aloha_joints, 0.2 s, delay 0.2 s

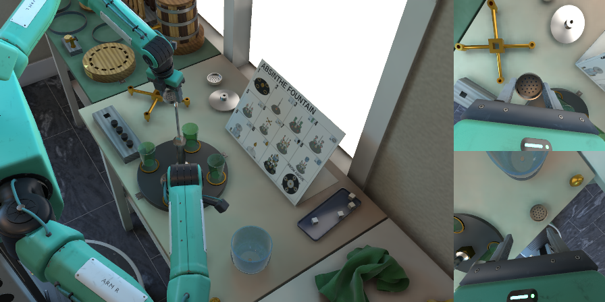R joints 85 65 -87 134 -93 90 -76, 415 -269 123, 0 0 -100, -58 -81 0, 74. L joints 115 39 -122 113 90 -71 104, 565 207 138, 17 11 -98, 57 -82 0, 56. Torso joints 588. Base. Camera 197 -875 1174, 31 57 -76, 89 -46 1
[1.999, 0.689, -2.124, 1.964, 1.570, -1.246, 1.822, 0.51, 1.484, 1.141, -1.526, 2.331, -1.625, 1.566, -1.333, 0.67, 0.588, 0.000, 0.000, 0.000]

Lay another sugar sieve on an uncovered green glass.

[2.029, 0.558, -2.067, 2.113, 1.615, -1.279, 2.138, 0.47, 1.396, 1.237, -1.571, 2.312, -1.731, 1.483, -1.454, 0.67, 0.588, 0.000, 0.000, 0.000]
